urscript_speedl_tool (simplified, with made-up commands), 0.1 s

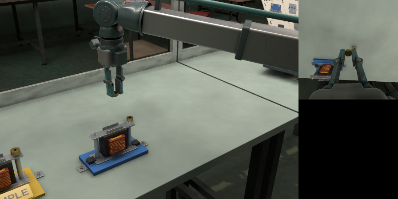R -104 398 876, 0 100 0, 73 -1 69, 19. Base. Camera 1303, 0 44 90, 100 0 0

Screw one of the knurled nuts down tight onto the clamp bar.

speedl(in_tool([-0.121, -0.197, -0.047, 0.03, 0.02, -0.63]), a=5)
rq_move(255)
set_base([0.000, 0.000, 0.00])
